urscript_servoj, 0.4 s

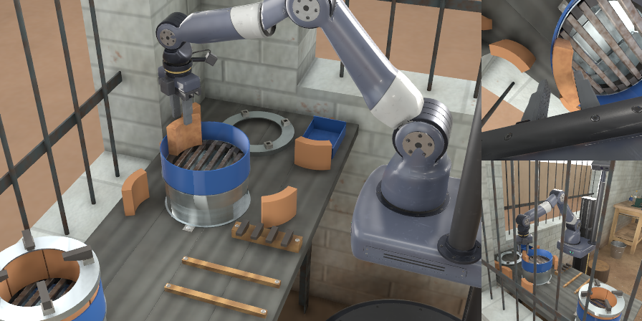R joints 0 49 56 0 75 119, 631 1 206, 0 0 -100, -88 48 0, 36. Torso joints 488. Base. Camera -24 1280 1073, 30 -76 -57, -93 -35 -2
servoj([-0.0007, 0.8504, 0.9790, -0.0003, 1.3145, 2.0745])
rq_move(171)
set_torso([0.488])
set_base([0.000, 0.000, 0.0000])

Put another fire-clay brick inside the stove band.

servoj([0.0894, 1.0711, 0.6053, 0.0055, 1.4677, 1.4635])
rq_move(139)
set_base([0.000, 0.000, -0.0002])
